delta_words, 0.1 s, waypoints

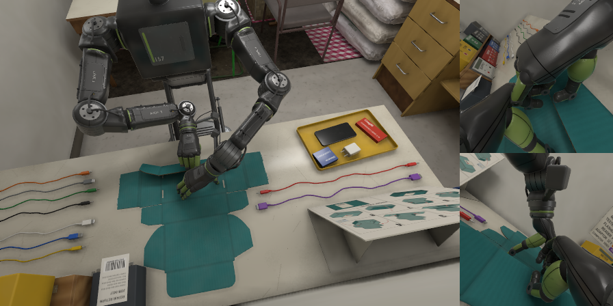R -144 711 362, 8 80 -59, 13 -60 -79, 7, tips 17 30 103, 18 62 108, 6 43 74, -10 40 66, -21 39 60. L -144 742 321, -2 100 -2, 98 3 20, 96, tips 15 15 121, 21 -106 124, 4 -112 124, -13 -107 122, -28 -104 102. Base. Camera 755, -4 85 52, 100 5 0

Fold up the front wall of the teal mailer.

R left 2 down 13 near 3 tipaway 0 open 8t504492502i499501500m500500500r500500499l500500500 L right 4 down 22 away 6 tipaway 1 ccw 1 tipright 1 close 2t504493501i500500500m502530504 B500500500
